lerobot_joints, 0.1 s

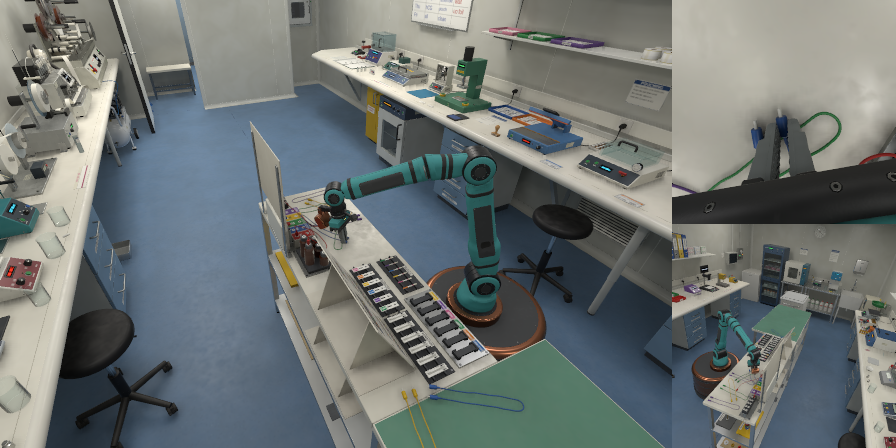R joints 24 10 100 5 80 24, 658 -245 18, -13 14 -98, 75 66 0, 10. Camera 1104 882 981, -28 -76 -59, -94 35 -1
{"j1.pos": 23.9, "j2.pos": 10.2, "j3.pos": 99.5, "j4.pos": 4.7, "j5.pos": 80.4, "j6.pos": 23.5, "grip.pos": 9}

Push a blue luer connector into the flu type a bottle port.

{"j1.pos": 24.0, "j2.pos": 9.5, "j3.pos": 97.3, "j4.pos": 4.6, "j5.pos": 83.2, "j6.pos": 23.7, "grip.pos": 0}
